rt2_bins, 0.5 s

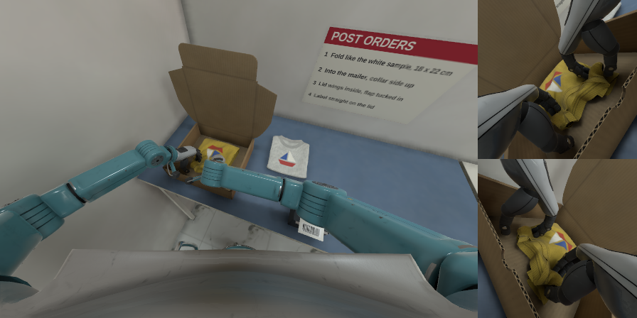R 439 89 28, 0 0 -100, 100 0 0, 31, tips 15 27 124, 21 72 126, 4 73 125. L 483 207 25, 1 0 -100, -84 54 -1, 52, tips 15 -13 124, 21 -80 125, 4 -80 125. Base. Camera 117 1 620, 56 1 -83, 1 -100 0

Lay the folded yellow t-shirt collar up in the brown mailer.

0 128 126 148 128 126 128 174 128 128 128 128 128 128 128 128 128 130 129 149 128 129 128 116 128 128 128 128 128 129 128 128 128 128 128 128
